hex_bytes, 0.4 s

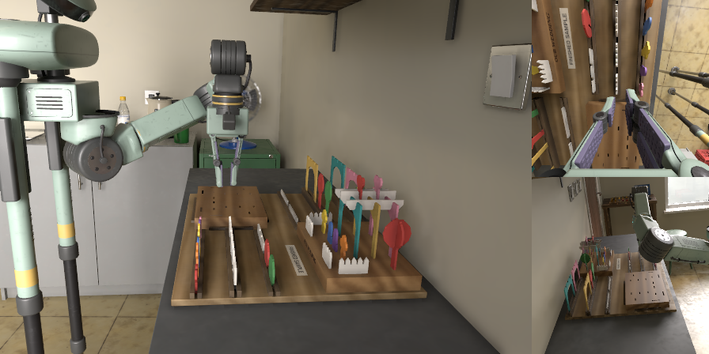R -76 232 897, 0 100 0, -99 0 -12, 16. Base. Camera 386, 1 25 97, 100 -3 0

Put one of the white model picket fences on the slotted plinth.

8177E288B800800800DD0800800800
